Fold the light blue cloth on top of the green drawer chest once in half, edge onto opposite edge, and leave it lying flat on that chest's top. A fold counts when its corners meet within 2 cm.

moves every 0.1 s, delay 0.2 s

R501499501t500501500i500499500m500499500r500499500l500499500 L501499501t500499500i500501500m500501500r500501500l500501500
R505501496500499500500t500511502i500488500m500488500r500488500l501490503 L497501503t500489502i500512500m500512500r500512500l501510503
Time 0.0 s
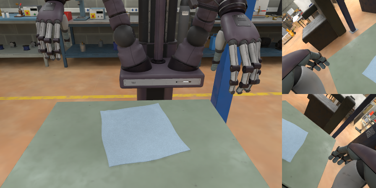C527 R435545414500600500503500400114t515476637i521609641m504609641r487610636l472611618e452471528 L553548365500600500497500600114t515524637i521391641m504391641r487390636l472389618e585476478

R512504488500497500500t500512502l501489502 L490504506l500511502
R523509477500494500500t500517501i500489500m500488500r500488500l500485501 L481509509t500483501i500512500m500512500r500512500l500515501
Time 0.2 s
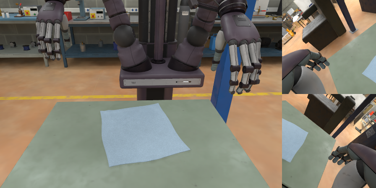C527 R435545414500600500503500400112t515479638i521606641m504606641r487607636l472608619e452471528 L553548365500600500497500600112t515521638i521394641m504394641r487393636l472392619e585476478

R533514467500492500500t500514500i500488500m500488500r500488500l500488500 L474514512500499500500t500486500i500512500m500512500r500512500l500512500
R539518460500490500500t500512500i500488500m500488500r500488500l500488500 L470518514t500488500i500512500m500512500r500512500l500512500
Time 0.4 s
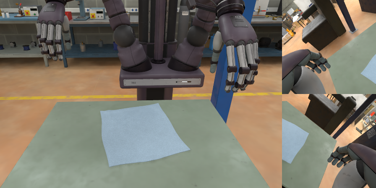C527 R438546411500600500506500400093t515489640i521597641m504597641r487598636l473598621e451471525 L550549366500600500497500600094t515512640i521403641m504403640r487402636l472402621e584476478

R542519456500490500500t500512500i500488500m500488500r500488500l500488500 L467520516t500488500i500512500m500512500r500512500l500512500
R542521456499490500500t500510500i500488500m500488500r500488500l500489500 L466522516t500490500i500512500m500512500r500512500l500511500
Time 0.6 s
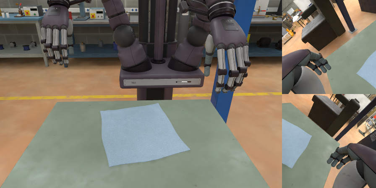C527 R444549404500600501511501401075t515498639i521589641m504589641r488589636l473590621e451471518 L545552368500600500496500600076t515502639i521412641m504411641r488411636l473410621e581476478

R542522457499490500500t500503501i500498500m500499500r500495500l500497500 L468523516500499500500t500497501i500502500m500501500r500505500l500503500
R541524458499489500500t500514500i500493499m500497499r500496500l500499500 L469525515t501485499i500508499m500503499r500504500l500501500
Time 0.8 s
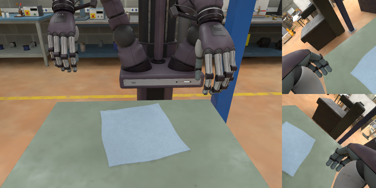C527 R451553396500600501517501402061t515505639i521582641m504582641r487582636l473582621e450471509 L539556371500600500496500600062t515495639i521419641m504418641r488418636l472418621e579476479

R541526458499489500500t500499500i500496500m500496500r500497500l500498500 L470526515t500501500i500504500m500504500r500503500l500502500
R540529459499489500500t500499499m500495500 L472528514t500501499m500505500
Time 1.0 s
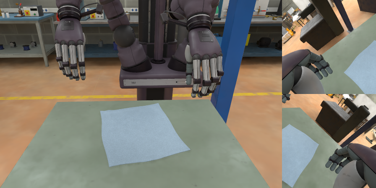C527 R458557388500600501524501403058t515508640i521580641m504582640r487580636l473581621e450473501 L533560373500600500496500600058t515492640i521420641m504418640r488420636l472419621e576476479

R539532460500490500500i500499500m500500501l500498500 L474530513t499505500m500500501l500502500
R535536464500490500500t501515498i500491498m500497499 L479532511500499500500t501485498i500509498m500503499
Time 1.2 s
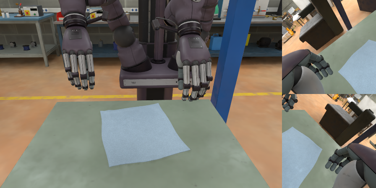C527 R465562381500600501530501405053t515509640i521576641m504577640r488577636l473579621e451475491 L528565376500600500495500600053t515491640i521425641m504423640r488423636l473421621e572476478

R530540469499491500500t500501500i500499500m500499500 L483534509t500499500i500501500m500501500
R522539478499492500500t500509499i500495499m500495499 L488531507t500491499i500505499m500505499
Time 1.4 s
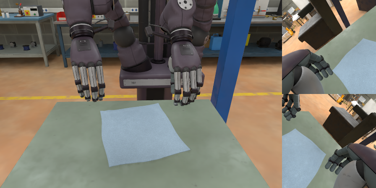C527 R471568374500600501536501407050t515510639i521574640m504577641r488577636l473579621e452478482 L524571378500600500495500600050t515489639i521427640m504423641r488423636l473421621e569477477

R514533487499493500500t499492501i500505501m500500501 L493525504t499508501i500495501m500500501
R507522494 L497516503
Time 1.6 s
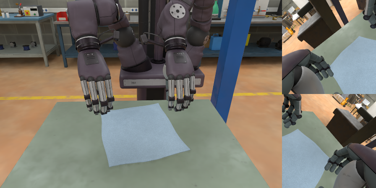C527 R475575369500600501540501409045t515514639i521572640m504575640r488577636l473579621e453481475 L522577379500600500494500600045t515486639i521429640m504425640r488423636l472421621e565478476

R503511499
Li500498500
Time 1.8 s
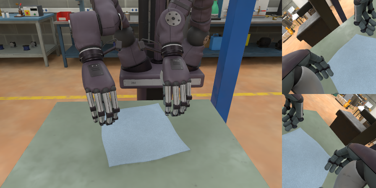C527 R477580368499600501544501410049t515511640i521574640m504575641r488577636l473579621e452483472 L521580379500600500494500600048t515489640i521426640m504425641r488423636l472421621e563478476

L501499501
hold
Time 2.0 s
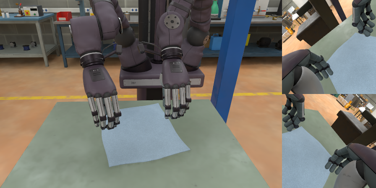C527 R477581367500600500544501410052t515509640i521575640m504575641r488577636l473579621e452483471 L521581379500600500495500600051t515491640i521425641m504425641r488423636l472421621e563479475

hold
hold
hold
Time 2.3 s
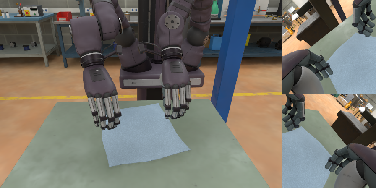C527 R477581368500600500544501410052t515509640i521575640m504575641r488577636l473579621e452483471 L521581379500600500495500600052t515491640i521424640m504425641r488423636l472421621e563479475

R501498502 L501498502
hold
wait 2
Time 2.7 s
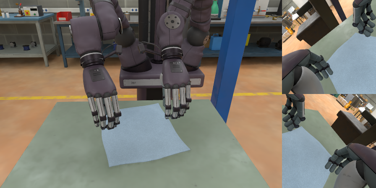C527 R477581368500600500544501410052t515509640i521575640m504575641r488577636l473579621e452483471 L521581379500600500495500600052t515491640i521424640m504425641r488423636l472421621e563478476

R501500501 L501501501
R500508499 L500509499
R499518498 L499518498
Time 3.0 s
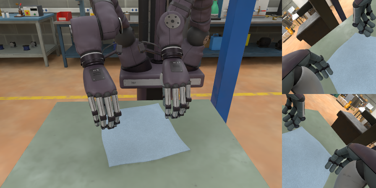C527 R477581368500600500544501410052t515509640i521575640m504575641r488577636l473579621e452483471 L521581379500600500495500600052t515491640i521424640m504425641r488423636l472421621e563478476

R499525498 L498524498
R499526499 L499525499
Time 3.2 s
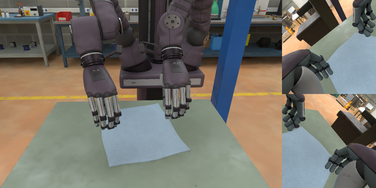C527 R477582368500600500544501410052t515509640i521575640m504575641r488577636l473579621e452484470 L521582379500600500495500600052t515491640i521424640m504425641r488423636l472421621e562479475

R500520500 L500521500
R500515501 L501516501
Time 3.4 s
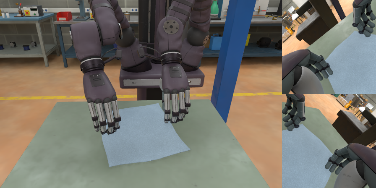C527 R477587367500600501544501410052t515509640i521575640m504575641r488577636l473579621e452485468 L520587378500600500495500600052t515491640i521424640m504425641r488423636l472421621e559481473

R501508501
hold
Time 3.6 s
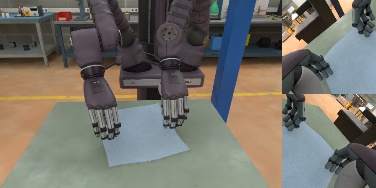C527 R476590367500600501544501410052t515509640i521575640m504575641r488577636l473579621e452486466 L520591378500600500495500600052t515491640i521424640m504425641r488423636l472421621e557482472

L501500501
hold
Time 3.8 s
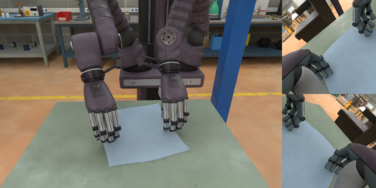C527 R476592367500600500544501410052t515509640i521575640m504575641r488577636l473579621e453487466 L520592378500600500495500600052t515491640i521424640m504425641r488423636l472421621e556482472

Rm500500499 Lm500500499
hold
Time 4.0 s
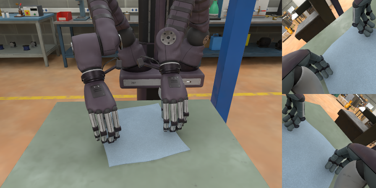C527 R477592367500600500544500410052t515508640i521575640m504575640r488577636l473579621e453487466 L520592378500600500495500600052t515491640i521425640m504425640r488423636l472421621e556482472

R501500501 L501500501
L501501501
R501501501
hold
Lt501500500
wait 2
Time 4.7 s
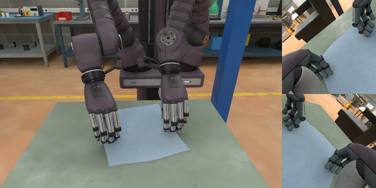C527 R477592367500600500544500410052t515508640i521575640m504575640r488577636l473579621e453487466 L520592378500600500495500600052t515492640i521425640m504425640r488423636l472421621e556482472

Rt501512500i500489501m500489501r500488500l500488500 Lt500488500i500511501m500511501r500512500l500512500
Ri500488500 Li500511500
Ri500488500m500488500r500488500l500488500 Li500512500m500512500r500512500l500512500
Rt500505500i500487500m500487500r500488500l500488500 Lt500495500i500513500m500513500r500512500l500512500
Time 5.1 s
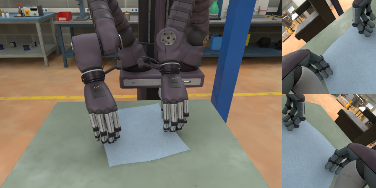C527 R477592367500600500544500410041t515513640i521570641m504570641r487570636l473572621e453487466 L520592378500600500495500600041t515486640i521430641m504430641r487430636l472428621e556482472

Rt500508500i500488500m500488500r500488500l500489500 Lt500492500i500512500m500512500r500512500l500511500
Rt500510500i500494500m500495500r500494500l500494500 Lt500491500i500505500m500505500r500506500l500506500
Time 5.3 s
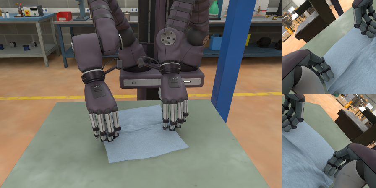C527 R477592367500600500544500410029t515519640i521562641m504563641r487563636l473565621e453487466 L520592378500600500495500600029t515481640i521437641m504437641r487437636l472435621e556482472

Rt500511500i500496500m500496500r500496500l500497500 Li500502500m500501500r500505500l500505500
Rt500505498i499495498m500496499r500492500l500493500 Lt501495499i499506499m500503499r500507500l500507500
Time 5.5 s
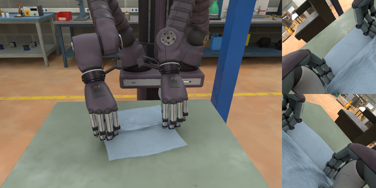C527 R477592367500600500544500410016t515523640i521554641m504554641r487555636l473557621e453487466 L520592378500600500495500600016t515476640i521445641m504446641r487445636l472443621e556482472

Rt501511496i499489496m500493498r500491500l500491500 Lt502489496i499510497m500507498r500508500l500507500
Rt501516494i499487495m500492497r500492499l500491500 Lt502483494i499513495m500509497r500506499l500506500
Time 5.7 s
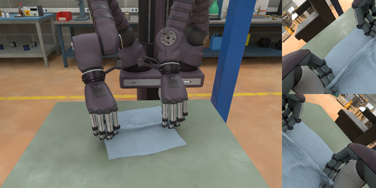C527 R477592367500600500544500410009t515530640i521553641m504553641r487554636l473556621e453487466 L520592378500600500495500600012t515472640i521445641m504446641r487447636l472445621e556482472

Rt501514496i499490497 Li499510496r500504499
Lm500504499r500502500l500502500
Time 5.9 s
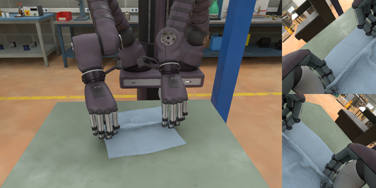C527 R477592367500600500544501410001t516533638i521548639m504549640r487547636l473549621e453487466 L520592378500600500495500600001t516467638i521452639m504451639r487453636l472450621e556482472

Rt501512497r500498500 L501500501r500502500l500502500
Rt500509498i499493498m500496499l500499500 Lt500489497i499508497
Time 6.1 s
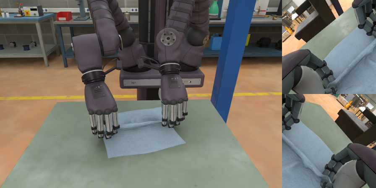C527 R477592367500600500544500410000t516532638i521548640m504548640r487544636l473546621e453487466 L520593378500600500495500600000t516466637i521452639m504453639r487455636l472452621e556482472

Rt500506499i500494499m500497500 Lt500491498i499507498
Rt500504499i500495499 Lt500493499m500502500r500501500l500501500
Rt500505499 L501500501
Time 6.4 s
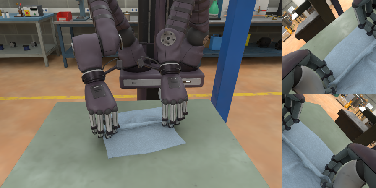C527 R477592367500600500544500410001t516531639i521547640m504547640r487543636l473545621e453487466 L520592378500600500495500600000t516466638i521452640m504453639r487456636l472454621e556482472

R500499501t500512497i499492497m501495498 L502499501t501486496i499510497m500505499r500501500l500501500
R500496500t501518494i498489495m501494497 L502496500t501485495i499511496r500501500
R500490500t501519494 L502490500t501484495m501505498
R500482500m500494497 L501482500i499512495m501505498
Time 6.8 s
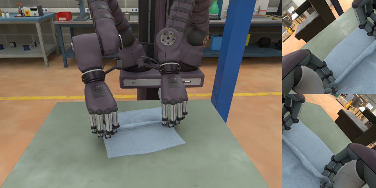C527 R477592367500600500544500410000t516531639i521546641m504546641r487543636l473545621e453487466 L520592378500600500495500600000t516466639i521453640m504454640r487457636l472455621e556482472

R500475501i499488495 L501475501
R500473501 L502474502t501483494m500506497
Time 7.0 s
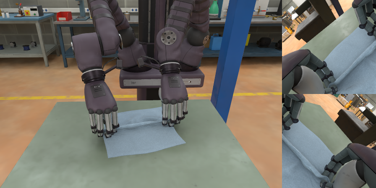C527 R477591366500600501544501410000t516531639i521547641m504546640r487543636l473545621e453486467 L520591378500600500495500600000t516466639i521453641m504455640r487458636l472455621e558481473

R500480501 L502480502
Rm500493497
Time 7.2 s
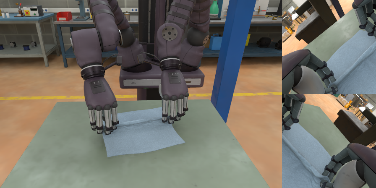C527 R477586367500600500544501410000t516531639i521546641m504546640r487543636l473545621e452485469 L520586378500600500495500600000t517467639i522453641m504455640r487458636l472455621e560480474

hold
hold
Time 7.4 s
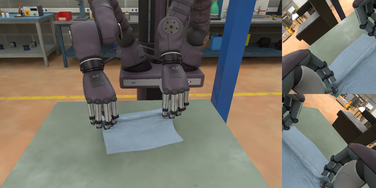C527 R477583367500600500544500410000t516531639i522546641m504546640r487543636l473545621e452484470 L520583378500600500495500600000t517467639i522453641m504455640r487458636l472455621e561480474

Rt500520494
hold
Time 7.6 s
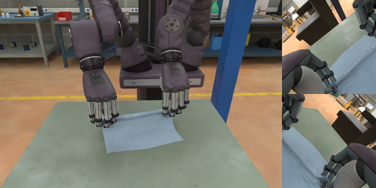C527 R477583366500600500544501410000t517531639i522546641m503545640r487543636l473545621e452484470 L520583378500600500494500600000t517467639i522453641m504455640r487458636l472455621e561480474

R501494499499500499500i497488494m501494497 L501495499499499500500
R502486496496500499500i497487494 L502487496496499499500
R503476491493500498500 L503476491494500499500
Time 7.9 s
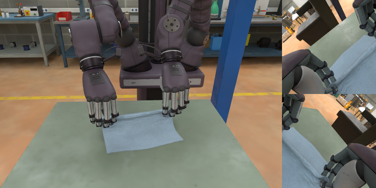C527 R477583366500600500544500410000t517532639i522546641m503545641r487543636l473545621e452484470 L520583378500600500494500600000t517467639i522453641m504455640r487458636l472455621e561479474

R505468485491500498500 L505468485491500498500
R506464480491500497500m501493497 L507464480490500498500
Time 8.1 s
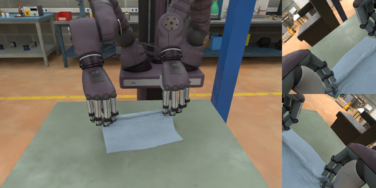C527 R477580365501600498544498410000t516532639i521547641m503545641r487543636l473545621e452484470 L520581377501600498494502600000t517467639i522453641m504455640r487458636l472455621e561479475

R507462477490500497500 L508462477490500497500
R507463477490500497500 L508463477490500497500
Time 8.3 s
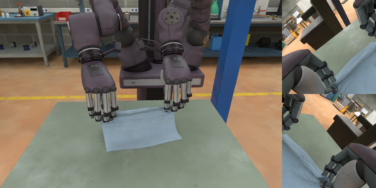C527 R478573361502600491544491411000t516532639i521547641m503545641r487543636l473545621e452483472 L521574373502600491494509599000t517467639i522453641m504455640r487458636l472455621e562478477

R507466479491500498500 L508466479491500497500
R505471487493500499500 L505472487
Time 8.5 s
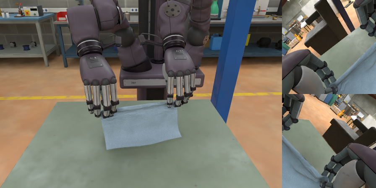C527 R479567357504599486544485411000t516532640i521547641m504545641r487543636l473545621e452483472 L523567368504599486494514599000t517467639i522453641m504455640r487458636l472455621e562477478

R501479499 L502479500496500499500
R496489514 L497489515
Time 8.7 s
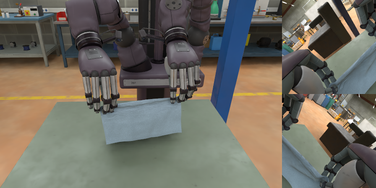C527 R480563354505598482543482412000t516532640i521547641m504545641r487543636l473545621e452483472 L524563365505598482494518598000t517467639i522453641m504455640r487458636l472455621e562477478

R493500528 L493501528
R491512536 L491512536e504493515
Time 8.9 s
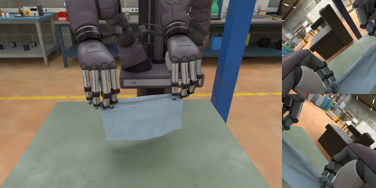C527 R480559354505598480543480412000t516532640i521547641m504545641r487543636l473545621e452482474 L523559366505598480494520598000t517467639i522453641m504455640r487458636l472455621e563476480

R490522539499500499500 L491523539499500500500
R490529539 L491529539
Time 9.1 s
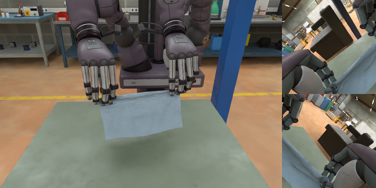C527 R478561360505598479543479412000t516532640i521547641m504545641r487543636l473545621e451480479 L522561371505598479495521598000t517467639i522453641m504455640r487458636l472455621e564475483

R490532539498499499500 L490532539498500499500
R490532539498499500500 L490532539
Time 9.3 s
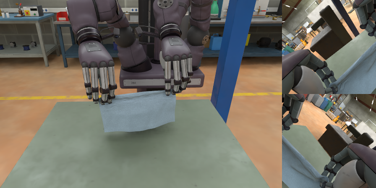C527 R477565366506598479543478412000t516532640i521547641m504545641r487543636l473545621e449478483 L520566378505598479494522597000t517467639i522453641m504455640r487458636l472455621e564474485

R490533540498500500500 L491532539498500499500
R490532540498500500500 L491533540498500500500
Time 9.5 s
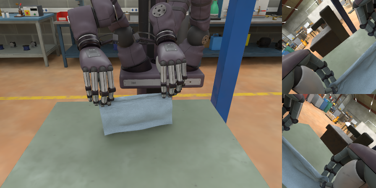C527 R475571373506597477544477413000t516532640i521547641m504545641r487543636l473545621e448478486 L518571384506597477494523597000t517467639i522453641m504455640r487458636l472455621e563473487

R490532539498500499500 L491533539498500500500
R490531537 L491531538498500500500
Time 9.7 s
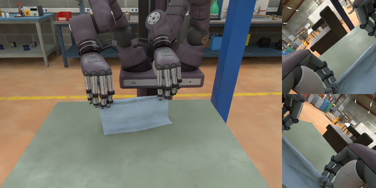C527 R473577380506597476543476413000t516532640i521547641m504545641r487543636l473545621e446477489 L517577391507597476495524597000t517467639i522453641m504455640r487458636l472455621e562473487

R491528534498500499500i498486494 L491528535
R493523529 L493524529499500499500
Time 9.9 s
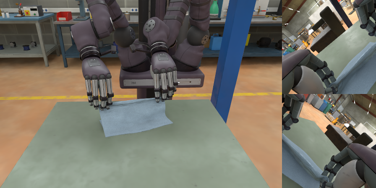C527 R471582386507597475543475413000t516532640i521547641m504545641r487543636l473545621e443478492 L515582397507597475494526597000t517467639i522453641m504455640r487458636l472455621e561474487

R495517522 L496518522
R497511515t500521493 L498512515499500500500
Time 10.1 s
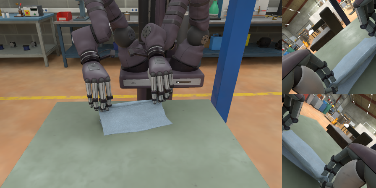C527 R470587391507596474543473414000t517531640i522546642m504545641r487543636l473545621e441479494 L514587403507596474495526596000t517467639i522453641m504455640r487458636l472455621e559474487

R499506508
hold
